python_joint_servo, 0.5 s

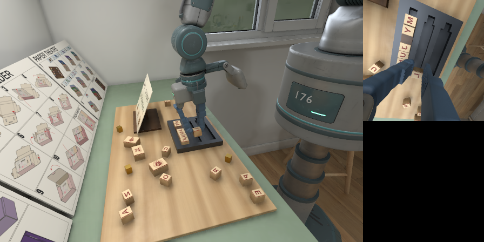R joints 20 50 112 0 24 -92, 465 -159 63, -11 4 -99, -94 31 12, 23. Torso joints 299. Base. Camera 768 242 381, -44 -74 -51, -84 53 -4
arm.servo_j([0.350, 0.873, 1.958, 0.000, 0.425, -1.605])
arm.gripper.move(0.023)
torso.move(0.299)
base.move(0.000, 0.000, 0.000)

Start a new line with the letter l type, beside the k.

arm.servo_j([0.348, 0.920, 1.929, 0.002, 0.411, -1.604])
arm.gripper.move(0.014)
